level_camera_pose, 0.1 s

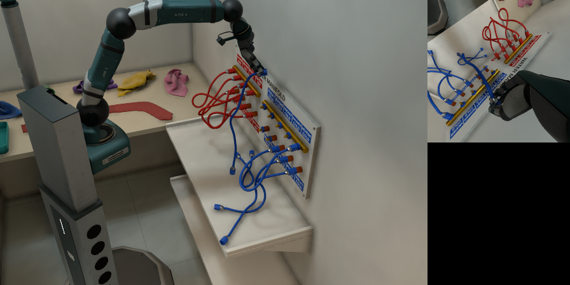R 161 727 1411, 55 66 -51, 3 59 81, 14, tips 16 33 124, 23 62 128, 2 62 129. Base. Camera 2046, 0 59 81, 100 0 0
R540682603555566449503559581014t500500500i500500500m500500500 B500500500

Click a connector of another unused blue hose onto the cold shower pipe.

R540682603555566449503559581000t500527489i498484495m502484493
